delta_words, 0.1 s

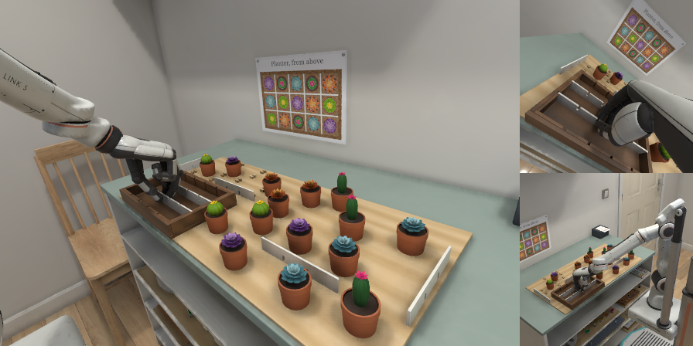R -297 326 699, 5 100 5, 72 -7 69, 4, tips 21 54 176, 34 79 178, 9 79 178, -14 61 79, -31 59 72. Base. Camera 375, -4 39 92, 99 10 0

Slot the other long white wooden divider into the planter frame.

R up 14 away 5 ccw 2 open 7t500496500i500504500m500504500r499500500l500499501 B500500500
